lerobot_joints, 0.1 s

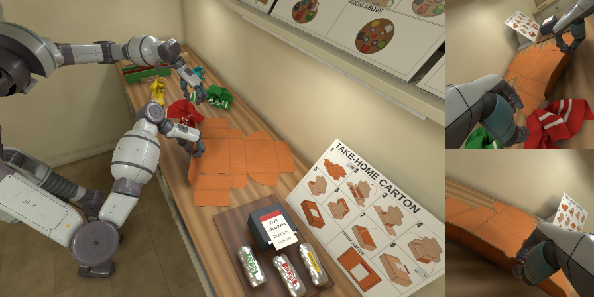R joints 74 24 -63 116 14 -101 70, 679 32 917, 12 -2 -99, 99 -10 12, 0, tips 23 48 152, 30 65 154, 6 66 152. L joints 56 65 -27 115 69 -66 3, 676 348 974, 4 2 -100, -85 52 -3, 40, tips 21 -28 153, 30 -88 154, 5 -88 155. Torso joints 462. Base. Camera 748 -696 1659, 5 71 -70, 100 -6 2
{"right_j1.pos": 74.2, "right_j2.pos": 23.9, "right_j3.pos": -63.3, "right_j4.pos": 116.5, "right_j5.pos": 13.7, "right_j6.pos": -100.9, "right_j7.pos": 70.4, "right_grip.pos": 0, "right_thumb_x.pos": 23.5, "right_thumb_y.pos": 48.0, "right_thumb_z.pos": 152.0, "right_index_x.pos": 29.6, "right_index_y.pos": 65.4, "right_index_z.pos": 153.6, "right_middle_x.pos": 5.7, "right_middle_y.pos": 66.5, "right_middle_z.pos": 152.1, "left_j1.pos": 55.9, "left_j2.pos": 65.1, "left_j3.pos": -27.0, "left_j4.pos": 114.5, "left_j5.pos": 68.7, "left_j6.pos": -65.8, "left_j7.pos": 3.0, "left_grip.pos": 33, "left_thumb_x.pos": 21.0, "left_thumb_y.pos": -27.7, "left_thumb_z.pos": 153.1, "left_index_x.pos": 30.1, "left_index_y.pos": -87.7, "left_index_z.pos": 154.2, "left_middle_x.pos": 5.3, "left_middle_y.pos": -88.1, "left_middle_z.pos": 154.9, "t1.pos": 461.5, "forward.pos": 0.0, "left.pos": 0.0, "turn_left.pos": 0.0}

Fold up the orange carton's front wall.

{"right_j1.pos": 74.2, "right_j2.pos": 23.9, "right_j3.pos": -63.3, "right_j4.pos": 116.4, "right_j5.pos": 13.7, "right_j6.pos": -101.0, "right_j7.pos": 70.4, "right_grip.pos": 0, "right_thumb_x.pos": 28.1, "right_thumb_y.pos": 71.0, "right_thumb_z.pos": 142.2, "right_index_x.pos": 29.3, "right_index_y.pos": 55.1, "right_index_z.pos": 149.3, "right_middle_x.pos": 6.5, "right_middle_y.pos": 55.9, "right_middle_z.pos": 146.5, "left_j1.pos": 55.3, "left_j2.pos": 65.3, "left_j3.pos": -26.5, "left_j4.pos": 115.3, "left_j5.pos": 62.8, "left_j6.pos": -67.3, "left_j7.pos": 13.6, "left_grip.pos": 33, "left_thumb_x.pos": 20.9, "left_thumb_y.pos": -27.9, "left_thumb_z.pos": 153.1, "left_index_x.pos": 30.1, "left_index_y.pos": -87.2, "left_index_z.pos": 153.9, "left_middle_x.pos": 5.8, "left_middle_y.pos": -88.5, "left_middle_z.pos": 154.5, "t1.pos": 461.5, "forward.pos": 0.0, "left.pos": 0.0, "turn_left.pos": 0.0}
